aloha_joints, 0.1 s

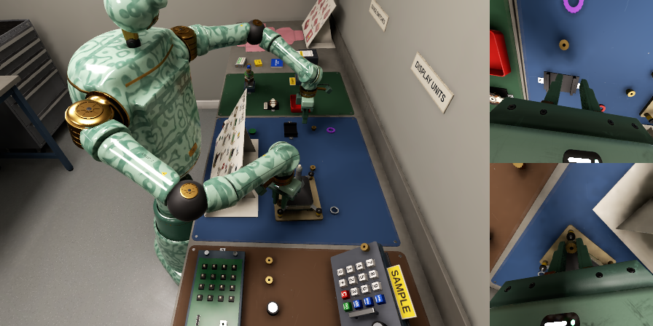R joints 76 22 -88 81 -137 101 -42, 495 -96 96, -1 0 -100, -94 33 1, 20. L joints 86 55 -104 82 112 -83 63, 493 383 89, -1 0 -100, 19 -98 0, 33. Torso joints 417. Base. Camera 597 -643 848, -25 65 -71, 95 31 -5
[1.497, 0.962, -1.810, 1.428, 1.958, -1.445, 1.092, 0.30, 1.327, 0.377, -1.528, 1.420, -2.386, 1.762, -0.725, 0.18, 0.417, 0.000, 0.000, 0.000]

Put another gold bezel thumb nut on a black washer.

[1.423, 0.878, -1.786, 1.196, 1.970, -1.386, 1.001, 0.30, 1.291, 0.359, -1.532, 1.380, -2.398, 1.717, -0.714, 0.13, 0.417, 0.000, 0.000, 0.000]
